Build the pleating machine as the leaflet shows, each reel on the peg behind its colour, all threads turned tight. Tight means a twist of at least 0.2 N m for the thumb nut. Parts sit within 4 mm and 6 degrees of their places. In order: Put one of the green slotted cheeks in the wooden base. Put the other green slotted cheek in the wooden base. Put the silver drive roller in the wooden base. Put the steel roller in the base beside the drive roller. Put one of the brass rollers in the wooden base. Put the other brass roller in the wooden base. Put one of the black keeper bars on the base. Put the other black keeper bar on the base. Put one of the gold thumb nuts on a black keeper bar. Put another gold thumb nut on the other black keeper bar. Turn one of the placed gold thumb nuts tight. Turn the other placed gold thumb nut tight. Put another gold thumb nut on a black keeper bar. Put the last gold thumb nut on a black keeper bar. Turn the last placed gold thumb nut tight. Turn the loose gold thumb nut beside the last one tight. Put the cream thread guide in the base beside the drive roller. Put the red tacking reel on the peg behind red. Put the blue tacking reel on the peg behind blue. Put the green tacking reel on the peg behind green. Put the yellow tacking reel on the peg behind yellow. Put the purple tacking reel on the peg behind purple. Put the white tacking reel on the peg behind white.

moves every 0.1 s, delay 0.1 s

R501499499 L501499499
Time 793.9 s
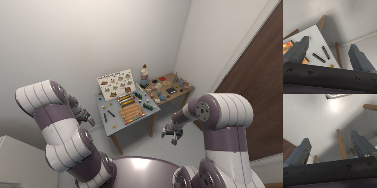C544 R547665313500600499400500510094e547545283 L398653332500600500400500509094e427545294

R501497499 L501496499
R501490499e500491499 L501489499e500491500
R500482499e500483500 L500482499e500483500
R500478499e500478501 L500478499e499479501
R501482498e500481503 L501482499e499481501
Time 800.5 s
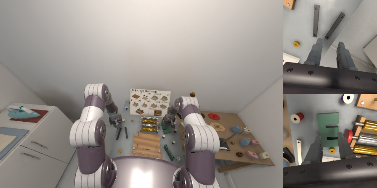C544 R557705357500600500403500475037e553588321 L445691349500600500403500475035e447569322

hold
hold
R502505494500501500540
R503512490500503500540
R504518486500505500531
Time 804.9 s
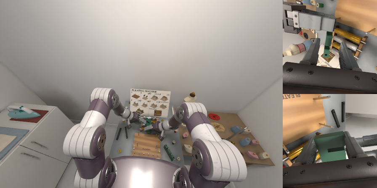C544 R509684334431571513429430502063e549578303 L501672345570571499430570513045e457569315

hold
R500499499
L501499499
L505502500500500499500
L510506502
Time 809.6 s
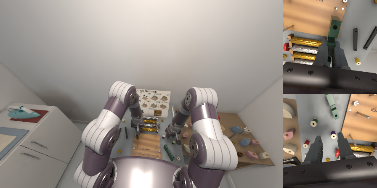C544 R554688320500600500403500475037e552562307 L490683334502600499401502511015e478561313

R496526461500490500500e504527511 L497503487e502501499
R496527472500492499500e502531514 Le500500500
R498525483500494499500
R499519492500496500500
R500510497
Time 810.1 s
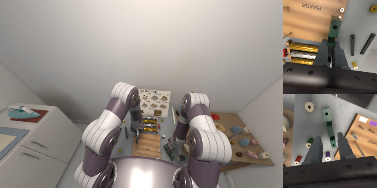C544 R553702304500600500409500459037e555576314 L490685329500600499400501510015e480561313

hold
hold
L499498499
hold
hold
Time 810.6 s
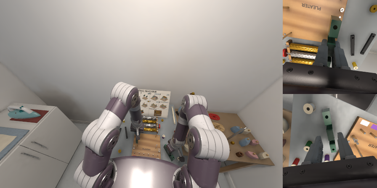C544 R554705303500600500409500457037e555579315 L489685329500600499400501510015e480561313

hold
L499501500
L498504500501500500500
L498505500
L499504499
L500504499
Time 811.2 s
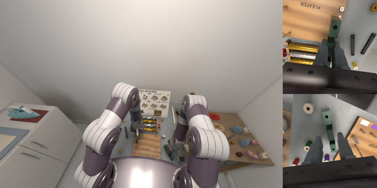C544 R554705303500600500409500457037e555579315 L489687329500600500400500510015e480562314

L500504499
L500504499
L499504499
L499505499
L500505499
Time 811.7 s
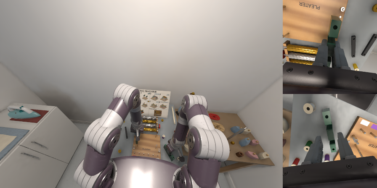C544 R554705303500600500409500457037e555579315 L489690329500600500400500510015e481565315

L500504499
L499504499
L499504499
L500504499
L500504499
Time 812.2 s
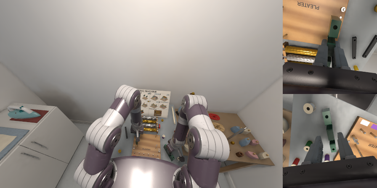C544 R554705303500600500409500457037e555579315 L489693329500600500400500510015e482568317

L499504499
L499504499
L499504499
L500504499
L500505499
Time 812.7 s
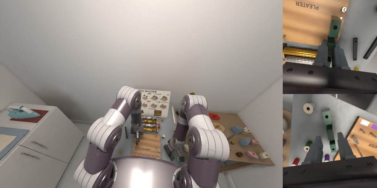C544 R554705303500600500409500457037e555579315 L489696329500600500400500510015e483571318

L500505499
L499504499
L499504499
L499504499
L500504499
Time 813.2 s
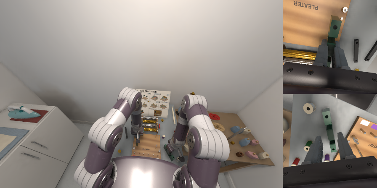C544 R554705303500600500409500457037e555579315 L489699329500600500400500510015e483574319

L500504499
L499504499
L499504499
L500504499
L500505499
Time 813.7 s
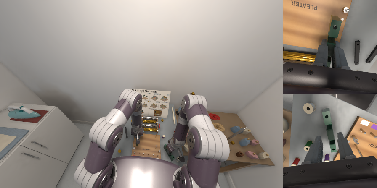C544 R554705303500600500409500457037e555579315 L489702329500600500400500510015e484576320

L499504499
L499504499
L500504499
L499505499
L499504500
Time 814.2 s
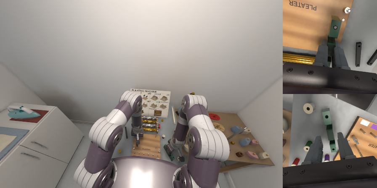C544 R554705303500600500409500457037e555579315 L489706329500600500400500510015e484580320

L499504499
L500504499
L500505499
L500504499
L499504499
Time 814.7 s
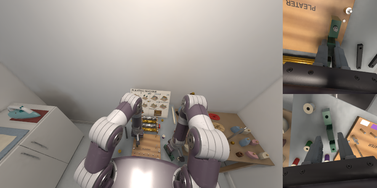C544 R554705303500600500409500457037e555579315 L489709329500600500400501510015e484583320

L499504499
L499502499
hold
hold
R498508500 L500500499500500500511
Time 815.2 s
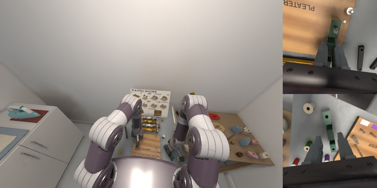C544 R554705303500600500409500458037e555579315 L489711329501600500400501510015e484585320

R497516500
R498521500
R499522500 L499498500
R499518499500500500500 L499491499
R499510499500500500470 L499483499
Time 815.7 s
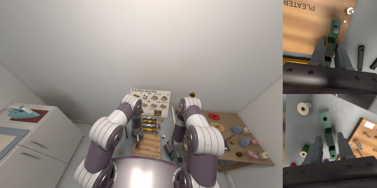C544 R553713303500600500409500457037e555588318 L489711329500600500400501510026e484585320

R500503499 L498474500500499500500
L495470502500497500500
L487474508500495500500
R499498500 L478485514500493500510
R499492500 L467498521500490500500
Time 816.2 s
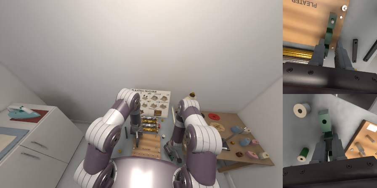C544 R553716303500600500409499458016e555591319 L487699331501600500400501506026e480573319

R498482500500502500500 L460510526500488500500
R496469502500507500500 L457520527500486500500
R492458505501512500500 L458525526500486501500
R484454512501517500500 L465527521500488501500
R475456519500520500500 L474526516501491500500
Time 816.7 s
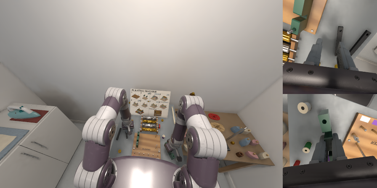C544 R551704304500600500406500466016e552578315 L467704344501600499401501484036e464580328

R467463527500521500500 L484522509501494500500
R463472530500520501500 L493517503501497501500
R465481529500517501500 L498509500
R470487526500514501500e487494495 L500503499e501503508
R478494519500509500500e486502496
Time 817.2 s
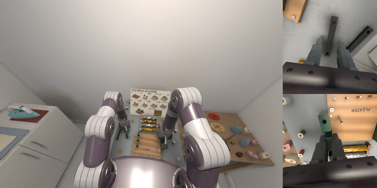C544 R536688317500600500400500501016e537561307 L460715349500600500403500475036e458590333

R486499511501505500500e491505500
R493501505
hold
hold
hold
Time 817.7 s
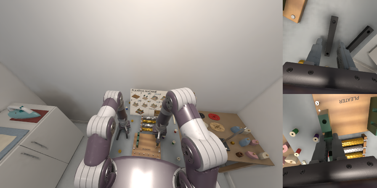C544 R529687323500600500400500510016e533562307 L460715349500600500403500475036e458590334

R501500499
R501502500499501500500
R502503500
R501504500
R501504499
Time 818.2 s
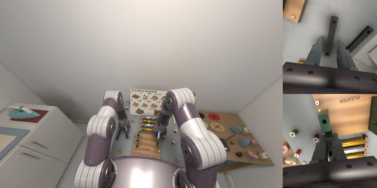C544 R529689324500600499401500511016e533563307 L460715349500600500403500475036e458590334

R500504499
R500504499
R500505499
R500505499
R501504498
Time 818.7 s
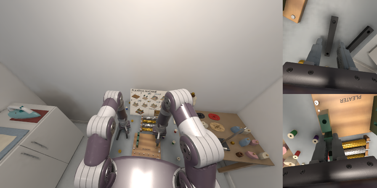C544 R529692324500600500401500511016e533566309 L460715349500600500403500475036e458590334

R500504498
R500504499
R500498499
hold
hold
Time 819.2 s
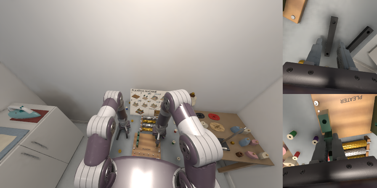C544 R529693324500600500401500511016e532568311 L460715350500600500403500475036e458590334

hold
hold
hold
hold
R501499500
R502499500
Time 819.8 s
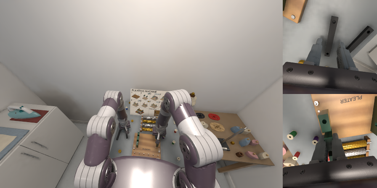C544 R529693324500600500401500511016e532567310 L460715349500600500403500475036e458590334

R501499499
R499500499
R499500500
R500500501
R501499499
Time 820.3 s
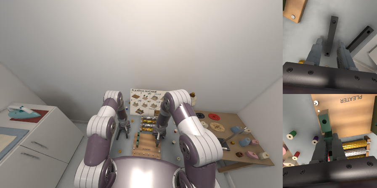C544 R529694324500600500401500511016e532568310 L460715349500600500403500475036e458590334

R501498497
hold
R500499499
R500501500
R501503500
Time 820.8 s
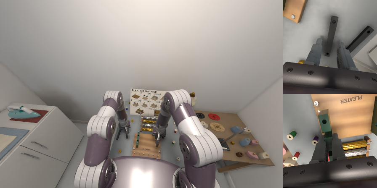C544 R529694324500600500401500511016e532568310 L460715349500600500403500475036e458590334

R501504499
R500504499
R500505499
R500505499
R501504499
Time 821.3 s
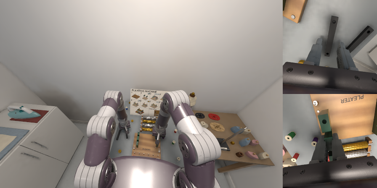C544 R529696324500600499401500511016e532570312 L460715349500600500403500475036e458590334

R501504499
R500504499
R500505499
R500504499
R501504499
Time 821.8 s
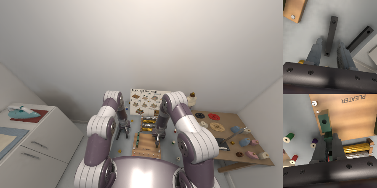C544 R529700324500600500401500511016e532573313 L460715349500600500403500475036e458590334

R501504499
R500505499
R500505499
R500505498
R500504499
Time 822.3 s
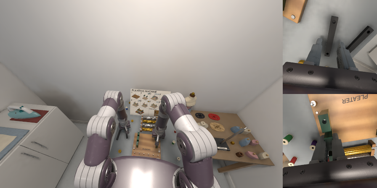C544 R529703324500600500401500511016e531576315 L460715349500600500403500475036e458590334

R500504499
R501504499
R501504499
R500504499
R500504499
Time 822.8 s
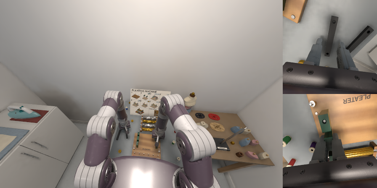C544 R529706324500600500401500511016e531579315 L460715349500600500403500475036e459590334

R500504499
R500504499
R500504499
R501504498
R501504499
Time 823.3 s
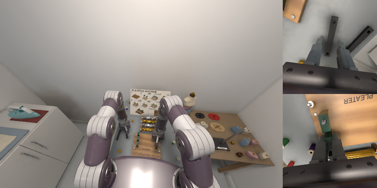C544 R529709324500600500401500511016e531582316 L460715349500600500403500475036e458590334

R500505499
R500505499
R500504499
R500502499
hold
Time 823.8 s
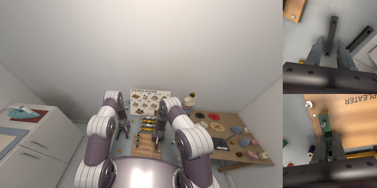C544 R529712324500600499401500511016e531585316 L460715349500600500403500475036e458590334

hold
R500499499
hold
hold
hold
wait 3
